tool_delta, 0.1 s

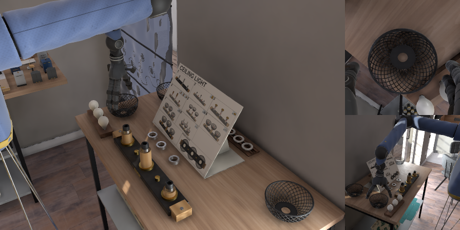R -252 781 1344, 0 100 1, -32 1 -95, 152, tips 0 -92 177, 15 91 178, -15 90 178. Base. Camera 877, -1 55 83, 100 2 0

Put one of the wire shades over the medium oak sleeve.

R501499521500500500499t500500500i500500500m500500500 B500500500
